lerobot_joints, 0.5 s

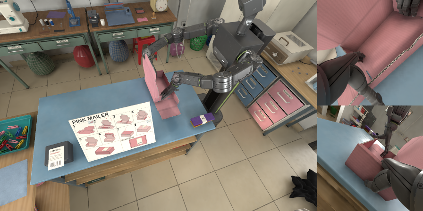R joints 71 23 -85 40 127 -74 -92, 587 -129 836, -6 13 -99, -13 98 14, 5, tips 14 33 102, 17 51 105, 3 51 104, -10 54 101, -23 49 92. L joints 98 25 -124 94 76 -53 76, 524 90 849, -32 1 -95, -95 1 32, 81, tips 14 31 88, 17 -111 89, 3 -111 91, -11 -111 87, -26 -105 69. Torso joints 706. Base. Camera 870 713 1777, -21 -50 -84, -95 30 6
{"right_j1.pos": 71.2, "right_j2.pos": 22.9, "right_j3.pos": -85.0, "right_j4.pos": 40.1, "right_j5.pos": 127.3, "right_j6.pos": -74.5, "right_j7.pos": -92.0, "right_grip.pos": 7, "right_thumb_x.pos": 14.1, "right_thumb_y.pos": 33.0, "right_thumb_z.pos": 102.4, "right_index_x.pos": 17.4, "right_index_y.pos": 51.0, "right_index_z.pos": 105.0, "right_middle_x.pos": 3.2, "right_middle_y.pos": 51.0, "right_middle_z.pos": 104.3, "right_ring_x.pos": -10.2, "right_ring_y.pos": 54.2, "right_ring_z.pos": 101.3, "right_little_x.pos": -23.4, "right_little_y.pos": 49.5, "right_little_z.pos": 92.0, "left_j1.pos": 98.4, "left_j2.pos": 25.0, "left_j3.pos": -124.3, "left_j4.pos": 93.9, "left_j5.pos": 75.8, "left_j6.pos": -52.7, "left_j7.pos": 75.6, "left_grip.pos": 100, "left_thumb_x.pos": 14.4, "left_thumb_y.pos": 31.5, "left_thumb_z.pos": 88.3, "left_index_x.pos": 17.3, "left_index_y.pos": -110.5, "left_index_z.pos": 89.2, "left_middle_x.pos": 3.4, "left_middle_y.pos": -110.8, "left_middle_z.pos": 90.6, "left_ring_x.pos": -10.5, "left_ring_y.pos": -111.4, "left_ring_z.pos": 87.4, "left_little_x.pos": -26.0, "left_little_y.pos": -105.3, "left_little_z.pos": 69.4, "t1.pos": 705.9, "forward.pos": 0.0, "left.pos": 0.0, "turn_left.pos": 0.0}

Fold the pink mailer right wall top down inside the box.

{"right_j1.pos": 69.7, "right_j2.pos": 21.4, "right_j3.pos": -84.8, "right_j4.pos": 36.9, "right_j5.pos": 127.0, "right_j6.pos": -74.3, "right_j7.pos": -94.5, "right_grip.pos": 0, "right_thumb_x.pos": 13.2, "right_thumb_y.pos": 36.2, "right_thumb_z.pos": 102.2, "right_index_x.pos": 17.6, "right_index_y.pos": 45.0, "right_index_z.pos": 103.3, "right_middle_x.pos": 3.2, "right_middle_y.pos": 48.9, "right_middle_z.pos": 104.3, "right_ring_x.pos": -10.2, "right_ring_y.pos": 54.8, "right_ring_z.pos": 101.4, "right_little_x.pos": -23.5, "right_little_y.pos": 49.0, "right_little_z.pos": 92.0, "left_j1.pos": 97.1, "left_j2.pos": 24.8, "left_j3.pos": -124.6, "left_j4.pos": 92.7, "left_j5.pos": 75.3, "left_j6.pos": -51.6, "left_j7.pos": 75.1, "left_grip.pos": 100, "left_thumb_x.pos": 13.8, "left_thumb_y.pos": 25.6, "left_thumb_z.pos": 92.2, "left_index_x.pos": 17.3, "left_index_y.pos": -110.6, "left_index_z.pos": 89.2, "left_middle_x.pos": 2.2, "left_middle_y.pos": -110.2, "left_middle_z.pos": 91.3, "left_ring_x.pos": -6.5, "left_ring_y.pos": -108.5, "left_ring_z.pos": 88.4, "left_little_x.pos": -26.0, "left_little_y.pos": -105.3, "left_little_z.pos": 69.4, "t1.pos": 703.9, "forward.pos": 0.0, "left.pos": 0.0, "turn_left.pos": 0.0}
